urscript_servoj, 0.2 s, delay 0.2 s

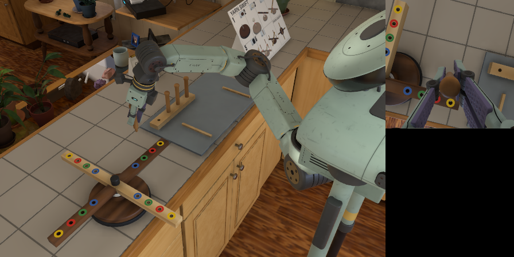R joints 30 112 -67 95 -82 96 49, 733 208 168, 34 12 -93, 37 -93 1, 14. Torso joints 618. Base. Camera -13 738 869, 52 -56 -64, -75 -66 -3
servoj([0.5209, 1.9520, -1.1671, 1.6573, -1.4271, 1.6789, 0.8497])
rq_move(225)
set_torso([0.618])
set_base([0.000, 0.000, 0.0000])

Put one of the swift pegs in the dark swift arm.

servoj([0.3210, 1.9775, -1.1857, 1.6137, -1.4126, 1.6611, 0.8378])
rq_move(254)
set_base([0.000, 0.000, -0.0001])
